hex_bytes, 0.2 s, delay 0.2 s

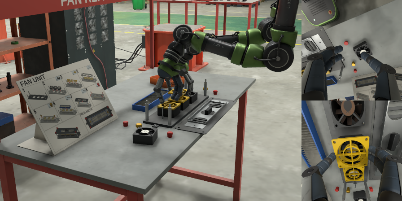R 126 553 1767, 0 100 0, 89 0 -46, 75, tips 0 -46 145, 12 46 147, -12 46 147. L 61 469 1405, 0 100 0, -80 0 -60, 44, tips 0 31 145, 12 -30 146, -12 -30 146. Base. Camera 647, 0 32 95, 100 1 0

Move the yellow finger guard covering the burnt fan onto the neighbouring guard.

7FB8048278008008008618008008008008008008008008008007FA7FD800800800A67800800800800800800800800800800800800
